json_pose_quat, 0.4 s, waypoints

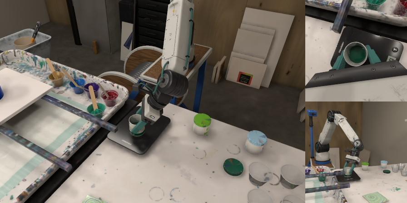R 351 -683 58, -50 -29 -82, -50 87 0, 57. Camera 732 -1235 715, -38 67 -63, 87 49 1
{"arm": {"position": [0.351, -0.683, 0.058], "rotation": [0.290, 0.247, -0.921, 0.078], "gripper": 0.057}}

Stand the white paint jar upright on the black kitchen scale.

{"arm": {"position": [0.350, -0.682, 0.058], "gripper": 0.094}}
